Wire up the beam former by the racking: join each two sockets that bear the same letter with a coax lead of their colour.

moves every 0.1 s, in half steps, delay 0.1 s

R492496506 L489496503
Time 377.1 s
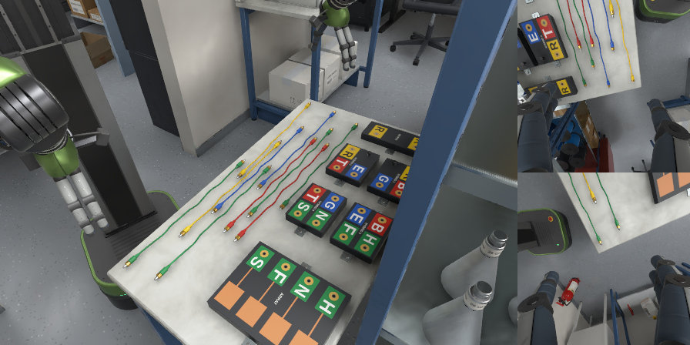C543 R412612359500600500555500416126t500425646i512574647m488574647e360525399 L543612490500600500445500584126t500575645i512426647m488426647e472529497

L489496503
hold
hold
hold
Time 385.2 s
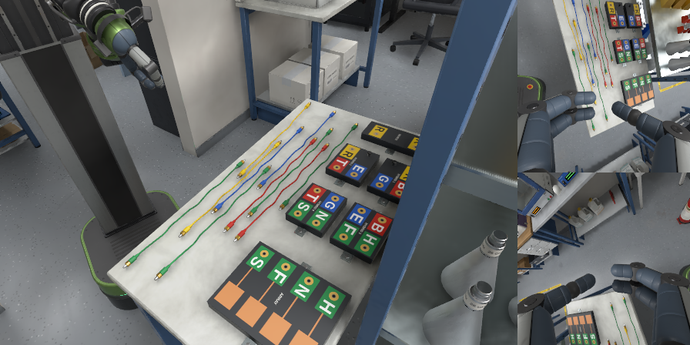C543 R368580360486580442443541571020t500481630i512517630m488517630e313597444 L442585412548587494550467420020t500519629i512482631m488482631e391596494

R490514533
hold
R499502504502500501500
R499500502502500501500
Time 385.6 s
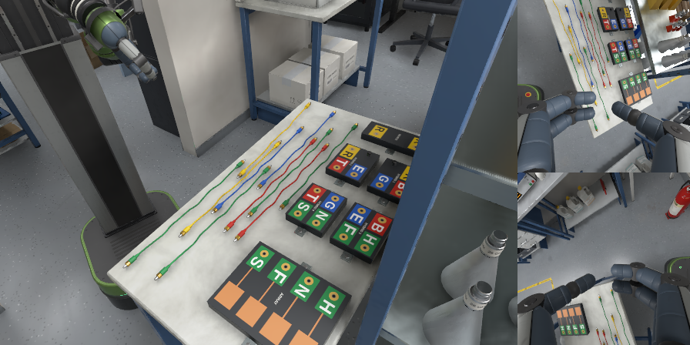C543 R367583365488585449442536573020t500481630i512517630m488517630e311598446 L440582414552585492544465417020t500519629i512482631m488482631e389597497

R498498501
hold
hold
hold
L497498503
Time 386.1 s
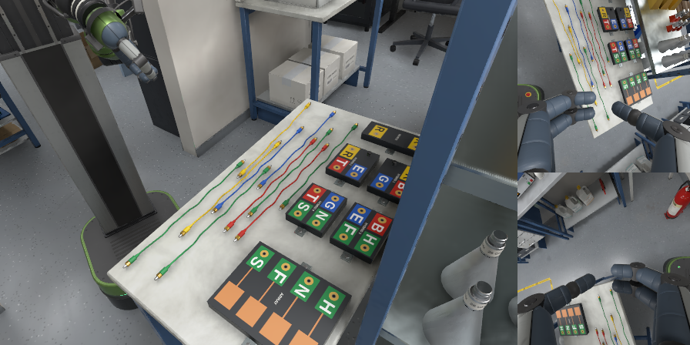C543 R366583365488585449442535573020t500481630i512517630m488517630e311597446 L440582414552585492544465417020t500519629i512482631m488482631e389597497

R497498503 L497498503
hold
L497498503
R499498504
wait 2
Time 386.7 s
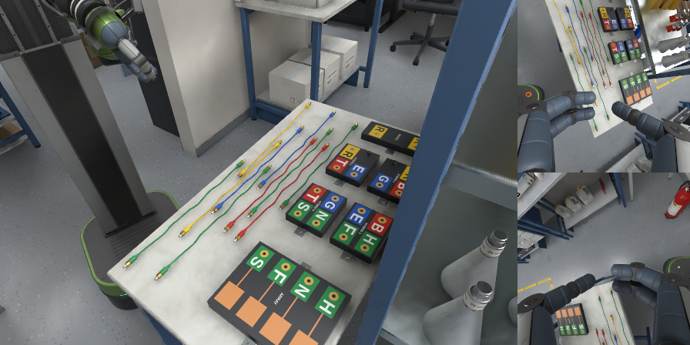C543 R366582366488585449442535573020t500481630i512517630m488517630e311598446 L440582414552585492544465417020t500519629i512482631m488482631e389597497

hold
B504503503
B511510508
B520518515
B527525521
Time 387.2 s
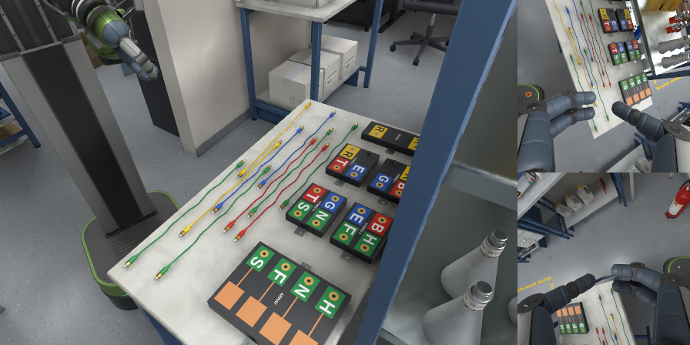C543 R368582366489585449441535573020t500481630i512517630m488517630e313597445 L441582414552585492545465418020t500519629i512482631m488482631e391597497

B535532527
B541539532
B546543536
B548546539
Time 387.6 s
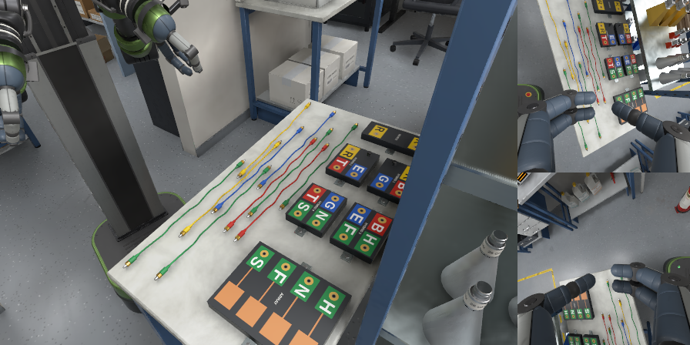C543 R397582365492585449436535568020t500481630i512517630m488517630e336597440 L466582419552585496551465421020t500519629i512482631m488482631e410597497

B550548540
B551549541
B550547540
B548545538
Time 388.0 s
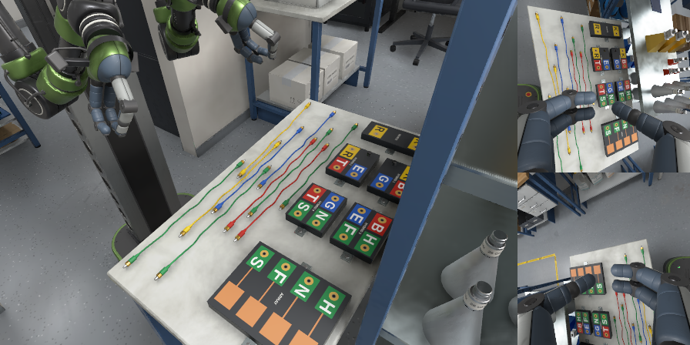C543 R441582368498585448429535561020t500481630i512517630m488517630e371598436 L503582429552585502559465427020t500519629i512482631m488482631e438597501

B544541535
B539537531
B532530526
B525523520
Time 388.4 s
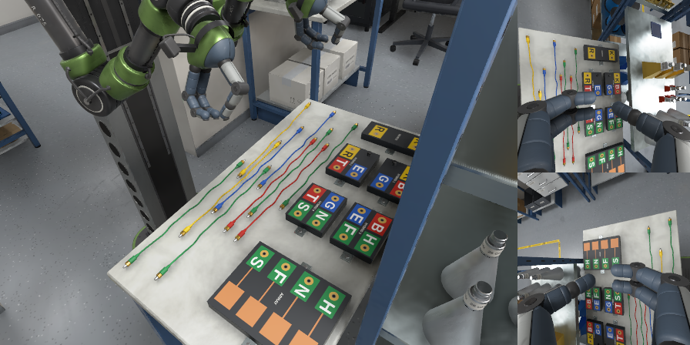C543 R480583375503585448423535553020t500481630i512517630m488517630e402598435 L536583442552585507567465434020t500519629i512482631m488482631e462597507

B517515514
B509508507
hold
hold
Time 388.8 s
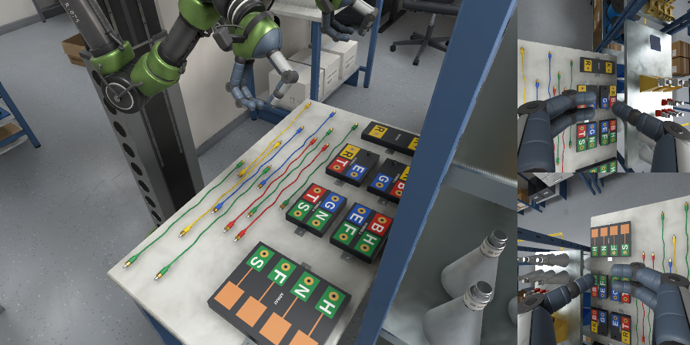C543 R496582379505585448420535550020t500481630i512517630m488517630e416598436 L549582449551585509569465437020t500519629i512482631m488482631e472597510

hold
hold
hold
hold
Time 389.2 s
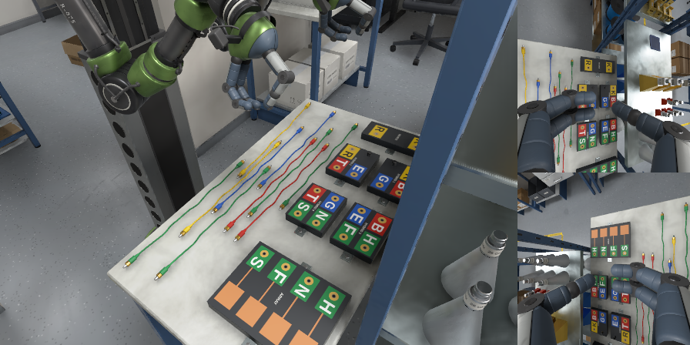C543 R494582379506585448421535550020t500481630i512517630m488517630e416598436 L547582449552585510569465437020t500519629i512482631m488482631e472597510

hold
hold
hold
hold
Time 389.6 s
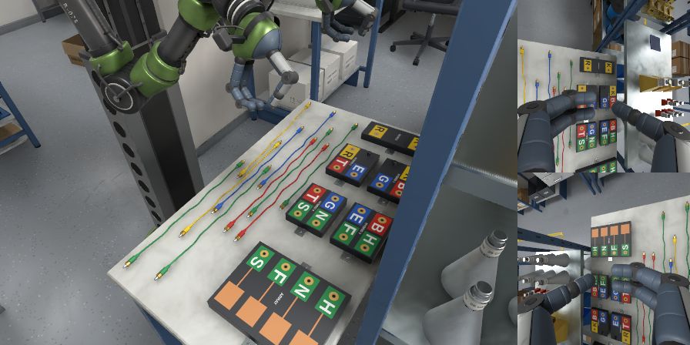C543 R496582379505585448420535550020t500481630i512517630m488517630e416597436 L549582449551585509569465437020t500519629i512482631m488482631e473597510

hold
hold
hold
R499502502 L499502502
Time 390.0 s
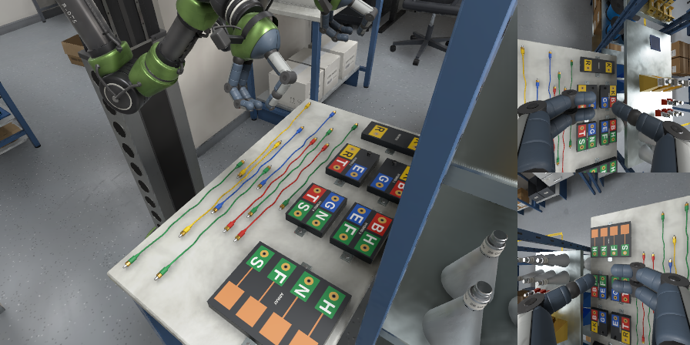C543 R495582379505585448421535550020t500481630i512517630m488517630e416598436 L548582449552585509569465437020t500519629i512482631m488482631e473597510

R498512501e500512500 L498512501e501512498
R497526503e502528501 L498526501e501528498
R498540501e502544499 L498540501e501544498
R498552501e500552500 L498554501e500552500
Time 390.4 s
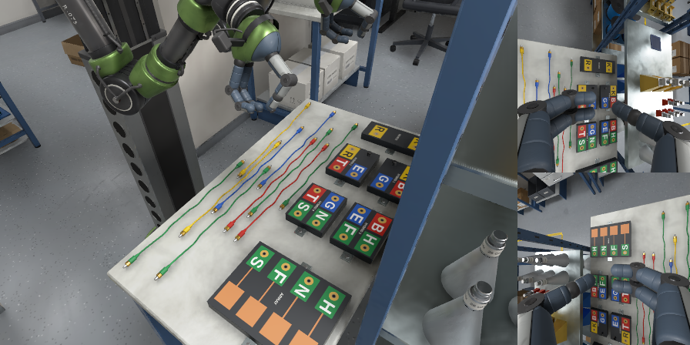C543 R495584379505585448421535550020t500481630i512517630m488517630e416599436 L548584449552585509569465437020t500519629i512482631m488482631e473599510

R498564499e493556502 L498564501e496556505
R498564501e493556502 L498564501e496556505
R498560501e498554501 L498558501e499554504
R497552503e500554500 L498554501e500554500
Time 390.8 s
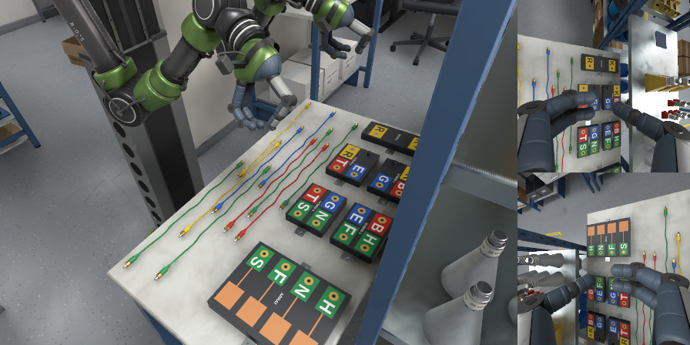C543 R495594379505585448420535550020t500481630i512517630m488517630e415608436 L548594449552585510569465437020t500519629i512482631m488482631e472608511

R499552502e502554499 L498554501e501554498
R499554502e502554499 L499554502e501554498
R499550502e502554499 L499550502e503554497
R498550501e502554499 L499550502e502554499
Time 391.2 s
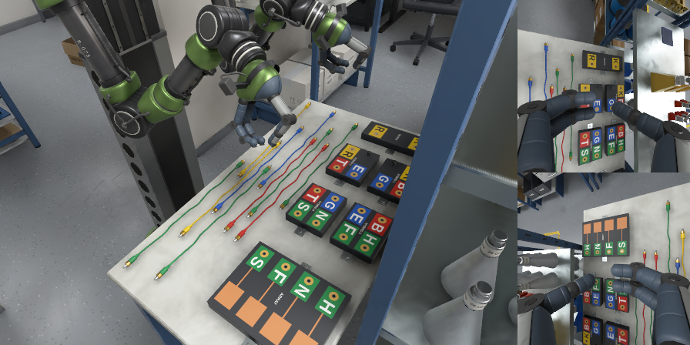C543 R495603379505585448421535550020t500481630i512517630m488517630e415617436 L548603449552585509569465437020t500519629i512482631m488482631e472617511

R498550501e502554499 L498550501e501554498
R498552501e502554499 L498552501e501554498
R498554501e502554499 L498552501e501554498
R498552501e502554499 L498552501e501554498
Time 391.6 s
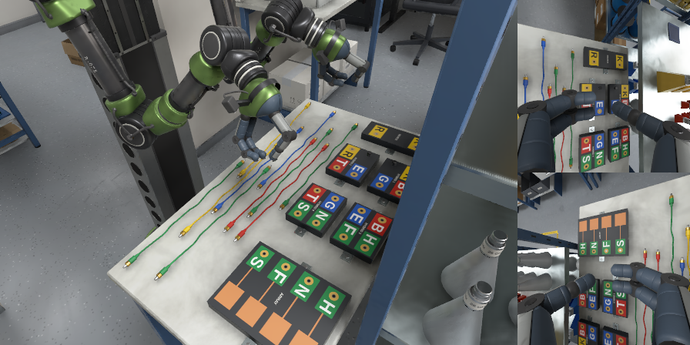C543 R495612379505585448421535550020t500481630i512517630m488517630e415626436 L548612449552585509569465437020t500519629i512482631m488482631e472626511

R498552501e502554499 L498552501e501554498
R499552502e502554499 L498554501e501554498
R499548502e504554499 L498550501e503554497
R499540502e509552497 L499540502e505552491
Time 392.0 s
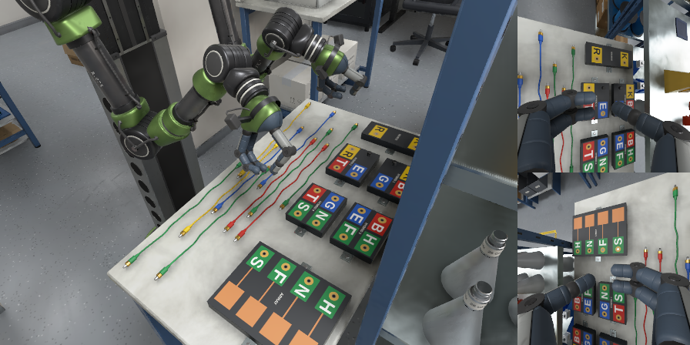C543 R495621379505585448421535550020t500481630i512517630m488517630e415635436 L548621449552585509569465437020t500519629i512482631m488482631e472635511

R498526501e509536497 L499524502e507536492
hold
hold
L498500501
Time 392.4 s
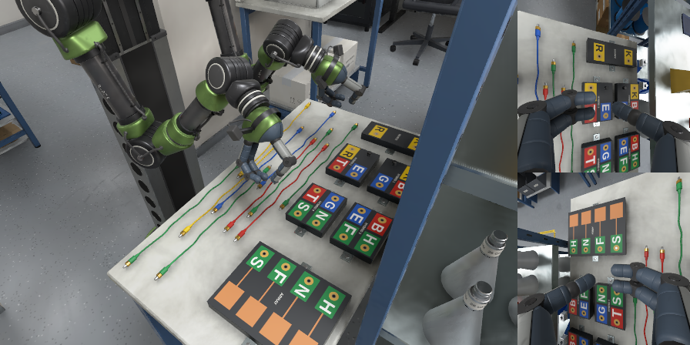C543 R495626379505585448421535550020t500481630i512517630m488517630e416642436 L548626449551585509569465437020t500519629i512482631m488482631e473642510

hold
hold
hold
R480504502500496506500 L481504507508504500500
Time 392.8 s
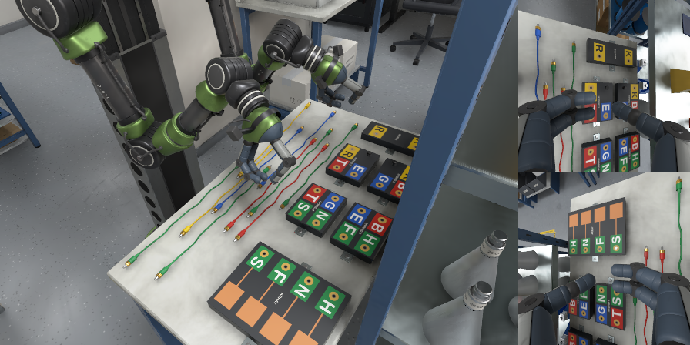C543 R495626379505585448421535550020t500481630i512517630m488517630e416642436 L548626449552585509569465437020t500519629i512482631m488482631e473642510

R461510505500492515500 L462510514516506503500
R435520507499488525500 L440520519526510504500
R417528510499486529500 L426530523532512506500
R404540512500484534500 L415542526537514507500
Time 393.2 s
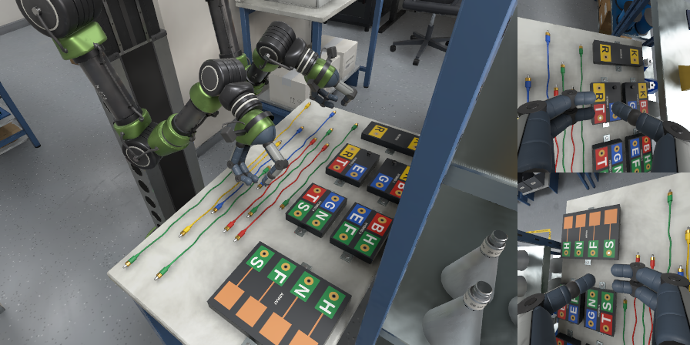C543 R489629380500585448416528546020t500481630i512517630m488517630e413642437 L542628451551585515567472431020t500519629i512482631m488482631e471642511

R396548512500482535500 L407552530539516508500
R392556511500482535500 L405558531540516506500
R391562513500482535500 L404562533538516505500
R393566513500484535500 L406566532538514505500
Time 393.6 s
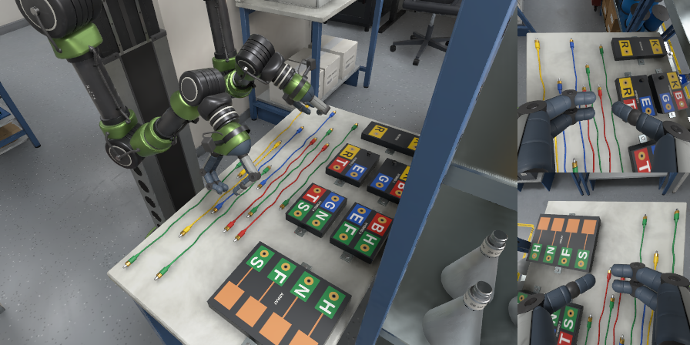C543 R471637381489584447408511537020t500481630i512517630m488517630e400645441 L527637456550581530561491421020t500519629i512482631m488482631e465644517

R397570514500484535500 L408570533539514508500
R402576512500482535500 L413576530539514508500
R407580511500482535500 L420580528539514508500
R422580509500482535500 L432580523537516507500
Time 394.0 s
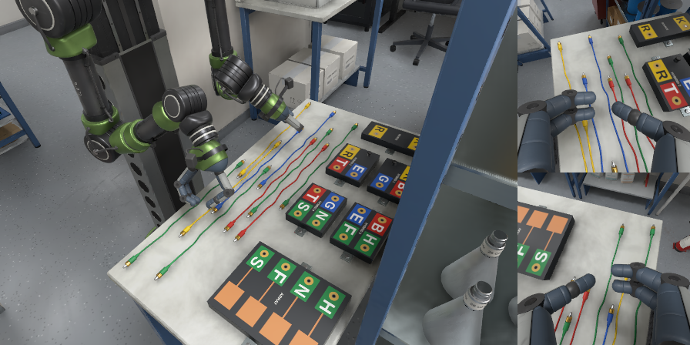C543 R454648383478581445404492527020t500481630i512517630m488517630e383644447 L512648461550575543554511417020t500519629i512482631m488482631e461645526

R439576508500484535500 L446576519537514507500
R460568507501486532500 L465566512534514506500
R475556505500488527500 L479554506527510506500
R489536503 L491534503518506503500
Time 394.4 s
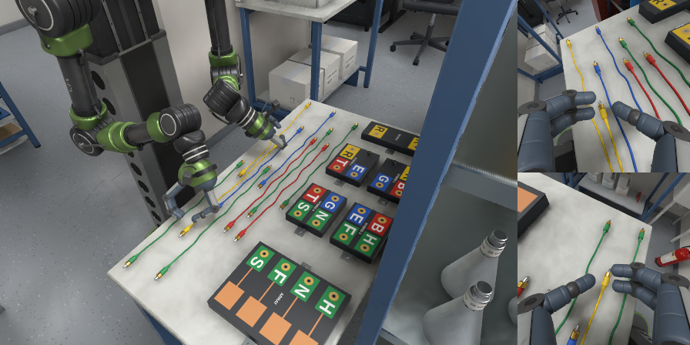C543 R444661384468575442405473518020t500481630i512517630m488517630e372642453 L504660464552567554547530417020t500519629i512482631m488482631e460645530

R495518503500496508500
hold
R499500502
L499500502
